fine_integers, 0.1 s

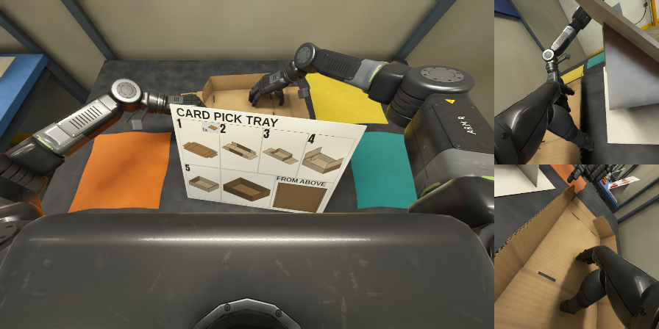R 559 -78 15, 11 1 -99, 1 100 1, 96, tips 16 -8 123, 21 100 126, 3 107 125, -12 107 122, -28 104 102. L 406 135 79, -7 -45 -89, -23 88 -43, 72, tips 16 12 123, 15 -106 123, 6 -44 74, -10 -40 66, -22 -39 60. Base. Head 0 66. Camera 58 1 572, 39 0 -92, 0 -100 0
55863,-7794,1538,171,30280,147,9600,1578,-773,12272,2079,10049,12562,307,10680,12520,-1244,10717,12191,-2776,10435,10220,40595,13495,7915,3136,-29248,6877,7215,1553,1242,12294,1515,-10593,12349,593,-4353,7431,-1002,-3984,6567,-2160,-3933,5961,0,0,0,8,11519

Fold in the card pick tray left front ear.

55567,-8155,-1,100,30370,-564,8105,1581,-864,12274,2350,9101,12762,291,10691,12619,-1222,10637,12124,-2767,10439,10225,40638,13521,7844,3165,-29243,6883,7212,1586,1258,12271,1520,-10559,12343,625,-4352,7422,-1008,-3989,6562,-2133,-3936,5947,2,0,1,11,11515
